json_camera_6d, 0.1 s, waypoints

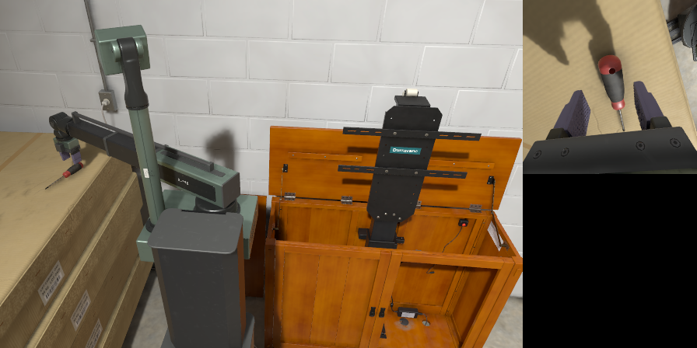R -854 -71 1780, 0 83 55, 90 24 -37, 60. Base. Camera 2097, 0 -83 -55
{"arm": {"position": [-0.854, -0.071, 1.780], "rotation": [0.444, -0.495, 0.747, 0.896, 0.242, -0.373], "gripper": 0.060}, "base": [0.000, 0.000, 0.000]}

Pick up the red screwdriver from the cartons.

{"arm": {"position": [-0.854, -0.069, 1.778], "rotation": [0.447, -0.495, 0.746, 0.895, 0.244, -0.374], "gripper": 0.060}, "base": [0.000, 0.000, 0.000]}
